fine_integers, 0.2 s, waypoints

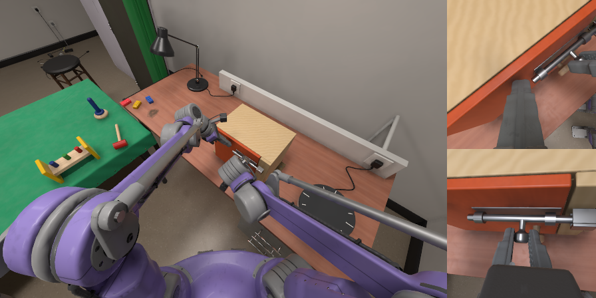R 374 -107 194, 53 -25 -81, -69 -69 -24, 17. L 460 -52 229, 9 -57 -81, -99 -17 1, 0. Camera 28 -4 819, 57 -4 -82, -6 -100 0
37434,-10737,19367,27092,-12429,9727,1704,46004,-5224,22878,20386,-17144,6490,0

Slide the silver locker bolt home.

36790,-11400,19367,27102,-12428,9727,1120,46180,-5426,22872,20373,-17126,6596,0
